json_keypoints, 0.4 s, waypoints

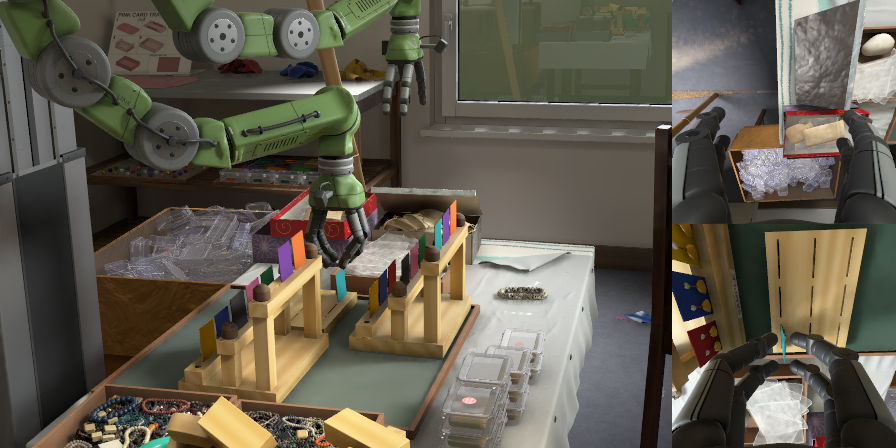R 402 187 101, 0 -2 -100, -100 -3 0, 13, tips 18 -14 147, 18 15 147, -18 14 147, -18 -14 147. L 383 669 293, 0 0 -100, 0 -100 0, 126, tips 18 74 147, 18 -74 147, -18 -74 147, -18 74 147. Base. Camera 980 -1340 621, -34 90 -27, 94 35 -3
{"right": {"points": [401.9, 188.9, 220.7, 418.4, 187.2, 100.7, 385.6, 186.1, 100.7], "thumb": [18.3, -14.0, 147.0], "index": [18.4, 14.8, 147.0], "middle": [-18.4, 14.3, 146.5], "ring": [-18.4, -14.1, 146.7]}, "left": {"points": [383.5, 669.0, 413.1, 383.2, 595.8, 293.2, 383.2, 741.9, 293.0], "thumb": [18.4, 74.0, 146.6], "index": [18.4, -74.1, 146.5], "middle": [-18.4, -74.1, 146.5], "ring": [-18.4, 74.1, 146.5]}, "base": [0.0, 0.0, 0.000]}

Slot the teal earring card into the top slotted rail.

{"right": {"points": [401.3, 192.0, 209.6, 418.2, 192.1, 89.7, 385.7, 191.2, 89.6], "index": [18.4, 13.3, 146.1], "middle": [-18.4, 14.4, 146.5], "ring": [-18.4, -14.0, 146.7]}, "left": {"points": [383.3, 668.3, 413.5, 383.1, 595.1, 293.6, 383.1, 741.2, 293.4]}, "base": [0.0, 0.1, 0.000]}
